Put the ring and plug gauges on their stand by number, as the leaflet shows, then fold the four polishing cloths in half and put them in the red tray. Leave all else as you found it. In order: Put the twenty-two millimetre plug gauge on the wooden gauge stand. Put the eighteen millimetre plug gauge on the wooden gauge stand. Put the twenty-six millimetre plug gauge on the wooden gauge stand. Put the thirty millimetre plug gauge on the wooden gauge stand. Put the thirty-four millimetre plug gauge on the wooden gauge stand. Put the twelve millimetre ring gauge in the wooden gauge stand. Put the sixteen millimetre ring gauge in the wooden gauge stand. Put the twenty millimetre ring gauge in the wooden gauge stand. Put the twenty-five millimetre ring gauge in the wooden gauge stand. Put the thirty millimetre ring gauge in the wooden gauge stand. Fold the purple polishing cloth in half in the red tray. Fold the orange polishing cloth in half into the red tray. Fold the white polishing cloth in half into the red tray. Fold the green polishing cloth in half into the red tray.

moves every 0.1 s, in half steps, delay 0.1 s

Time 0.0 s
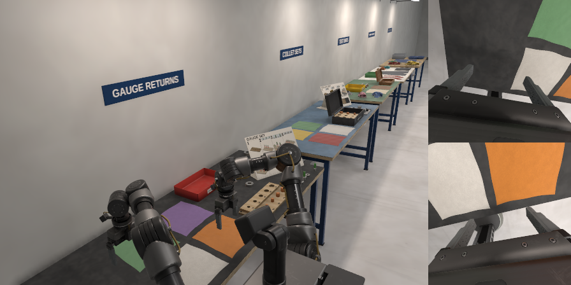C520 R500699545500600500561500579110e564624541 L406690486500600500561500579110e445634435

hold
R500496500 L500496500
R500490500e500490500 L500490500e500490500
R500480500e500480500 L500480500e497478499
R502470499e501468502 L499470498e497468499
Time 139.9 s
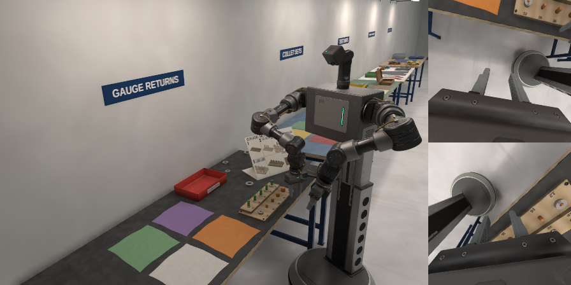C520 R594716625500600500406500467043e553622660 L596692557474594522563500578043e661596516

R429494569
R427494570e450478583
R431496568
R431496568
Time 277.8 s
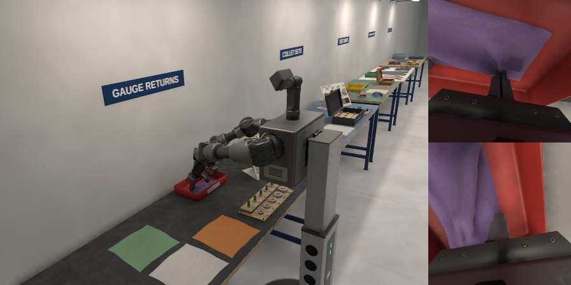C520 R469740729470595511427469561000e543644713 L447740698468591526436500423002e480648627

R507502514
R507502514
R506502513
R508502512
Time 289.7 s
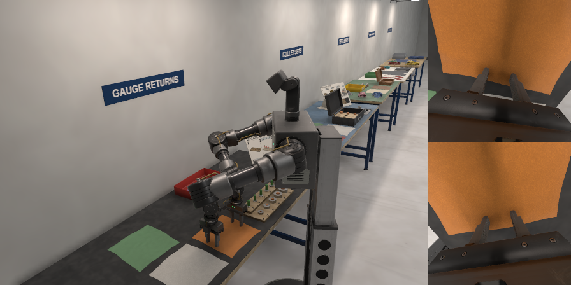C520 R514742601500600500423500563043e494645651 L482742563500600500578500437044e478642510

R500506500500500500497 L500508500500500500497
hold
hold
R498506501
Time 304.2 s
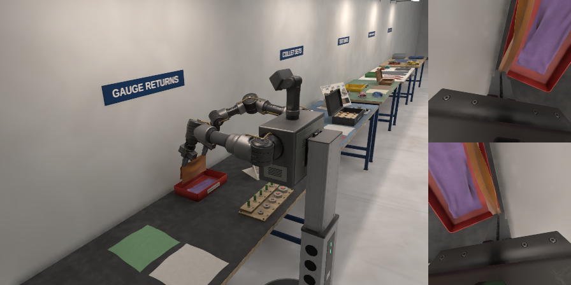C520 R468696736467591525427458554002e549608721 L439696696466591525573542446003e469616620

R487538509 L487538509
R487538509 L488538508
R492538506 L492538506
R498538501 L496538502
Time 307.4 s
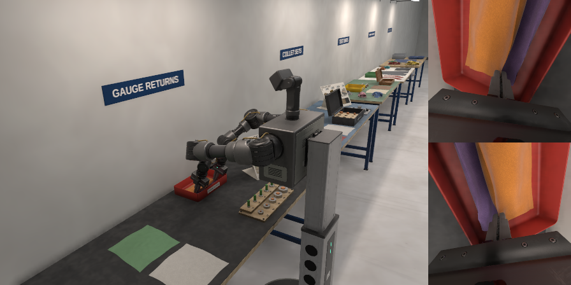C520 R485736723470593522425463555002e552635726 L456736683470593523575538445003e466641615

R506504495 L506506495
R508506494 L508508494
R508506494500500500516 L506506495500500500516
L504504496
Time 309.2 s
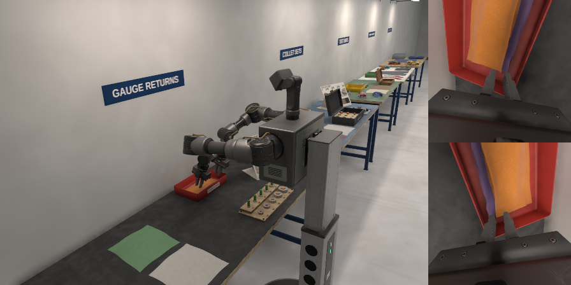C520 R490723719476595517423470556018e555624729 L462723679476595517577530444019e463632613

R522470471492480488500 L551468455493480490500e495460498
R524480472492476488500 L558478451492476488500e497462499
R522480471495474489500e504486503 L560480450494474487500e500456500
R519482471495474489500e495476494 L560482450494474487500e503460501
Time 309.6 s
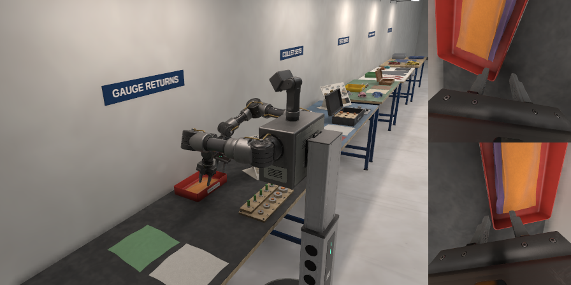C520 R495716713482598509413480545046e556618729 L472716670482598510586521454047e462624612

R521484465496474487500 L563486447494474487500e503466501
R518480464496474487500 L562482449496474487500e501474497
R520482463496476488500 L561482452496474487500e500470496
R519484466496476488500 L562484454496474487500e500472496
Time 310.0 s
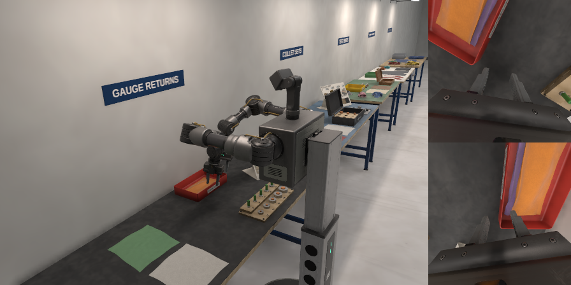C520 R499712707489599504405489529046e554613728 L485712659489599504595512471047e462616612

R518486469496478488500 L558484460496476488500e496480493
R515486472497480490500 L550486466497480490500e497492495
R511488477500484491500 L538490472497484490500
R507492483499488494500 L526492480498490492500
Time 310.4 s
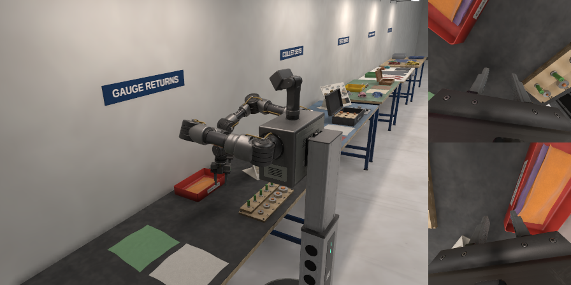C520 R503709700497600500401497513046e552609725 L496709651496600501599504487047e462612611

R505496488500492496500 L518496487500494496500
R502498495 L511498495
hold
hold
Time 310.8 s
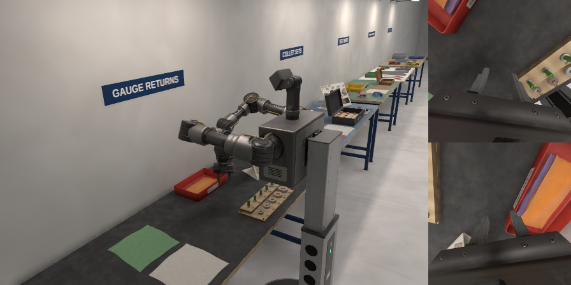C520 R504708697500600500400500506046e551608723 L500708648500600500600500493047e461612610

hold
hold
B500500501
B498500506
B496500514
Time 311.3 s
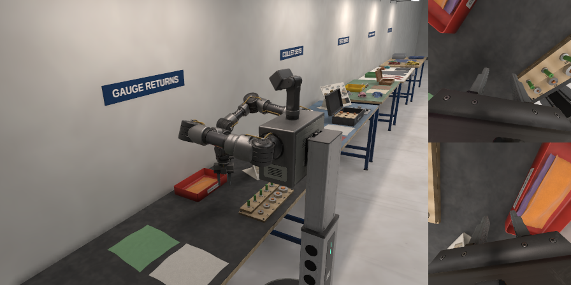C520 R504708697500600500400500506046e551608723 L501708647500600500600500493047e461612610

B495500522
L500498496500498500500 B493500529
B491500536
L499500498 B489500542
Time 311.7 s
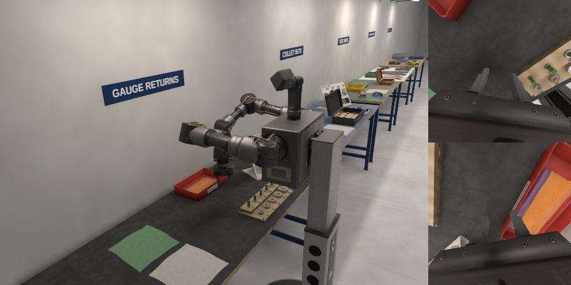C520 R498708687500600500400500498046e543608717 L499708638500600500600500502047e463612597

R501500497 B488499548
B486499554
B484499560
R499498498 L501500497 B483499566
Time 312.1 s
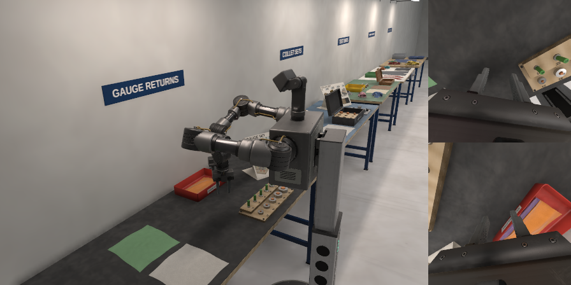C520 R491708671500600500401500485046e533608708 L499708622500600500599500515047e467612580

B482499570
B481499574
B480499578
L502498499 B479498581
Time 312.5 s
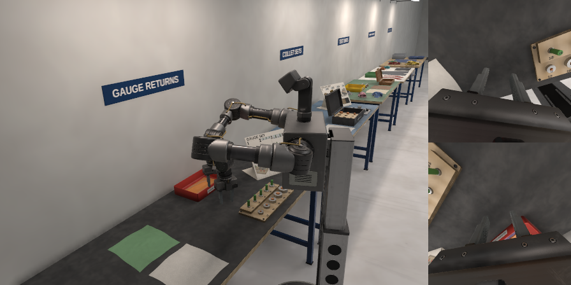C520 R485708644500600500406500465046e519608689 L502708597500600500593500536047e480612551

R502500499 B478498584
B478498585
B478498585
B477498586
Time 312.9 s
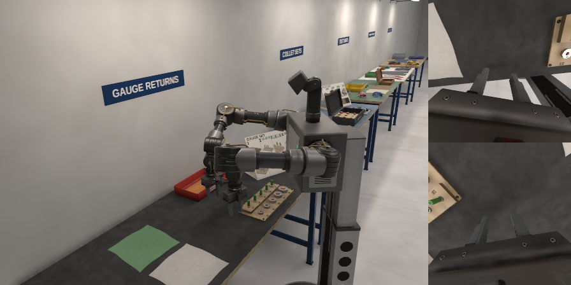C520 R485708611500600500418500443046e506608663 L513708570500600500582500557047e503612520

B477498587
B478498585
B479498584
B479498583
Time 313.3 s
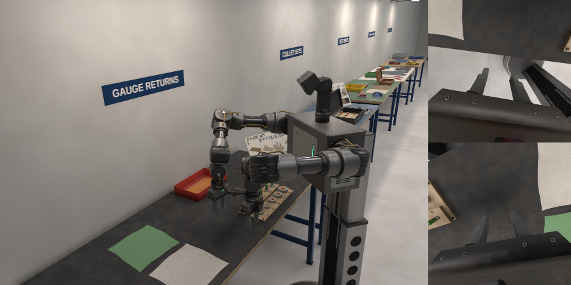C520 R493708578500600500435500424046e501608634 L531708546500600500565500576047e534612494

B479498579
B480498576
B481498573
B482498568
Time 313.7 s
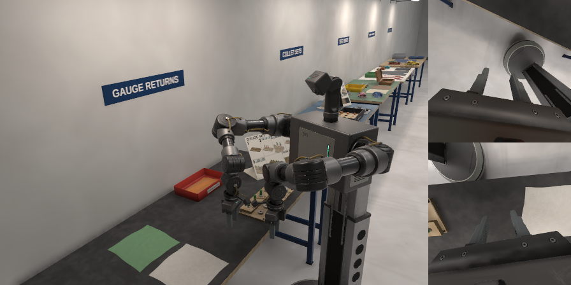C520 R508708550500600500455500411046e503608607 L553708528500600500545500589047e568612478

B483499564
B485499559
B487499553
B488499548
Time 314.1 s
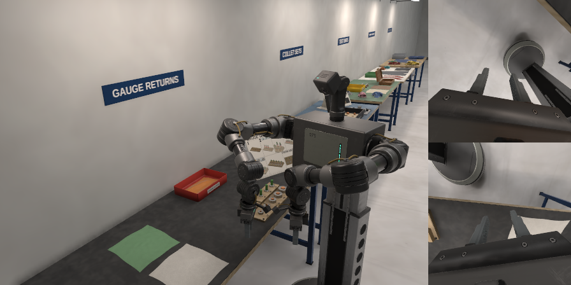C520 R524708532500600500472500404046e509608585 L572708518500600500528500596047e597612472

R498500501 L498500501 B490499541
B491499535
B493499528
R497500504 L498500501 B495499521
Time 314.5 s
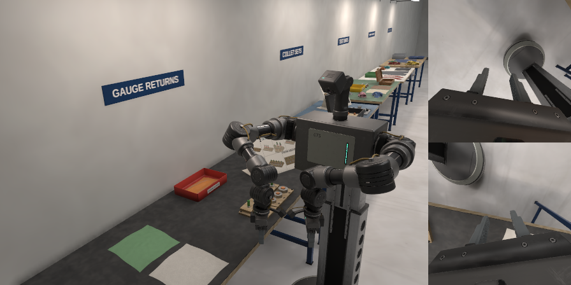C520 R536708522500600500483500401046e515608572 L585708514500600500517500599047e617612471

B497499513
L496500502
B504499498
B513499490
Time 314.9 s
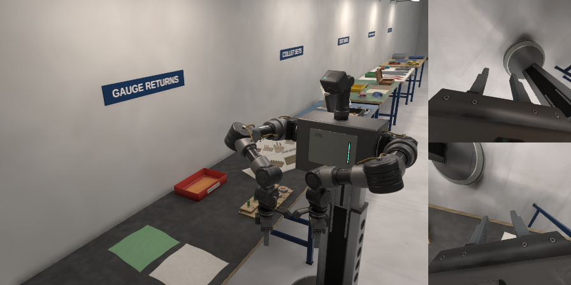C520 R539708520500600500486500401046e517608568 L588708513500600500514500599047e623612471

B523499483
B533499478
R492504497 B541499473
B549498466
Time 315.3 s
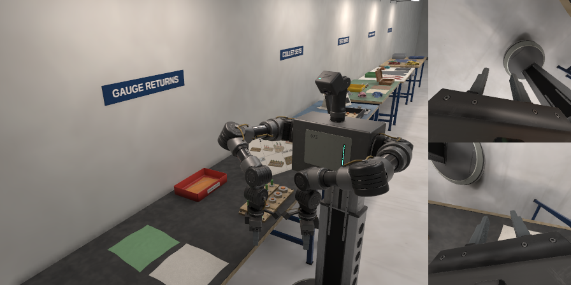C520 R526707520499600500479500402046e509608569 L575707510500600500520500598047e609612466

L497502499 B556498459
L496500502500502500500 B561498454
B565497450
B566497447
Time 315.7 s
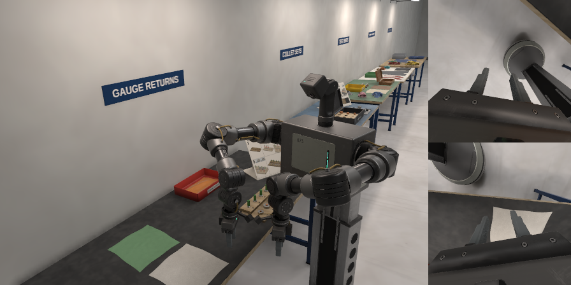C520 R499707519499600500467500406046e489608571 L546708503500600500534500594047e576612456

B567497447
B567497448
R502498504 B565497449
B560498453
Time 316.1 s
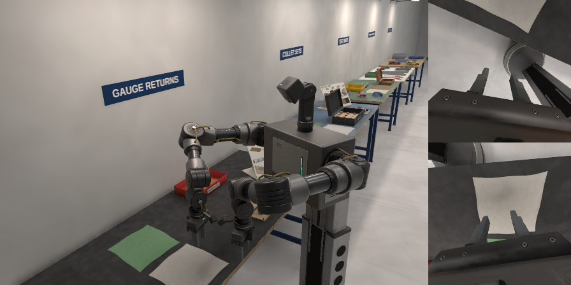C520 R466708524500600500452500412046e465608577 L510708500500600500548500587047e533612449

B555498456
B548498461
B540499467
B531499475
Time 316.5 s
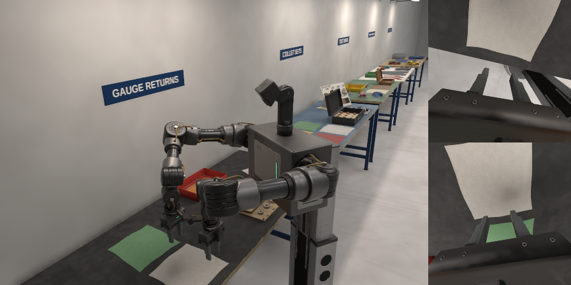C520 R441708532500600500441500419046e447608584 L481708502500600500559500581047e496612449

R506498499 B522499483
R507496496 L506498499 B512500491
L506498499
hold
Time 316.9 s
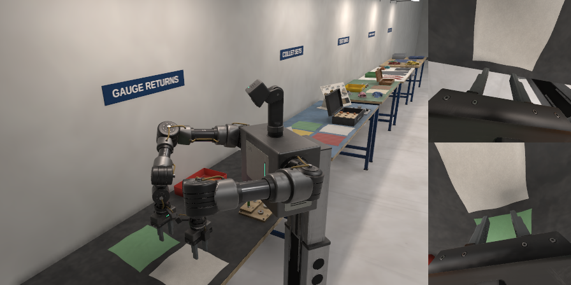C520 R433708534500600500438500421046e439608588 L472708504500600500562500578047e481612450

hold
hold
hold
hold
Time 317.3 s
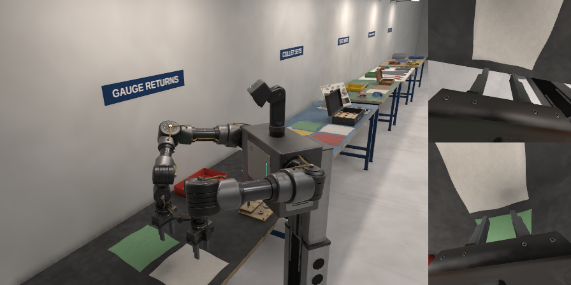C520 R434708535500600500438500421046e439608588 L472708504500600500562500578047e481612450

R500500500
hold
hold
hold
